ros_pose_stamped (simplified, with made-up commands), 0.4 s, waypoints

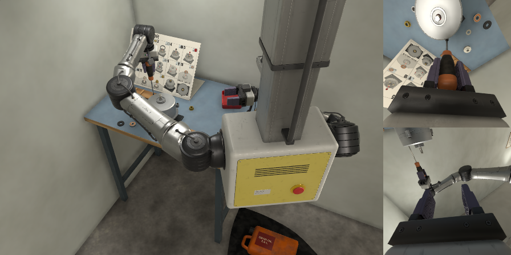R 452 63 1008, -3 100 0, -100 -3 0, 56. L 628 402 1070, 0 0 -100, -2 100 0, 29. Base. Camera -668 272 1922, 72 -3 -69, -8 -100 -4
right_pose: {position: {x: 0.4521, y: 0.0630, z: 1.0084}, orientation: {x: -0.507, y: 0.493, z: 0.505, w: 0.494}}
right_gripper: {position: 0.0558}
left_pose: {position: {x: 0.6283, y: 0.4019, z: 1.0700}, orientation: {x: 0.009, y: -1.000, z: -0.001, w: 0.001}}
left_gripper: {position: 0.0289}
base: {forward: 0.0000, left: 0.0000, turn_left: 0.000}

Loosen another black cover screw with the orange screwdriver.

right_pose: {position: {x: 0.4518, y: 0.0628, z: 1.0081}, orientation: {x: -0.507, y: 0.494, z: 0.506, w: 0.494}}
left_pose: {position: {x: 0.6293, y: 0.3999, z: 1.0671}, orientation: {x: 0.472, y: -0.882, z: 0.000, w: 0.001}}
left_gripper: {position: 0.0230}
base: {forward: -0.0001, left: 0.0000, turn_left: 0.000}
